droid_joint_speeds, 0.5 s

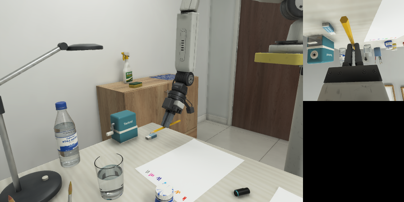R joints 35 64 113 -65 -34 4, 489 -149 74, 52 26 -82, -44 90 0, 6. Camera 719 482 351, -26 -93 -27, -96 28 -4

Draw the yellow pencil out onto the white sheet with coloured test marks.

[-0.62, 0.07, 0.28, 0.94, -0.25, -0.40, 0.99]
